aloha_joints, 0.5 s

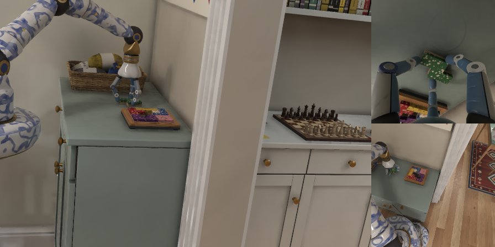R joints -31 51 -36 73 30 66 12, 616 99 24, -1 0 -100, 94 -34 -1, 59, tips 0 -37 146, 33 18 146, -34 18 146. Torso joints 580. Base. Camera -399 -1575 541, 59 75 -29, 80 -59 12
[-0.534, 0.883, -0.631, 1.281, 0.521, 1.147, 0.214, 0.42, 0.000, -0.037, 0.146, 0.033, 0.018, 0.146, -0.034, 0.018, 0.146, 0.580, 0.000, 0.000, 0.000]

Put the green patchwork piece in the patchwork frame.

[-0.513, 0.810, -0.629, 1.269, 0.476, 1.212, 0.135, 0.31, 0.000, -0.034, 0.145, 0.026, 0.015, 0.145, -0.027, 0.016, 0.145, 0.580, 0.000, 0.000, 0.000]
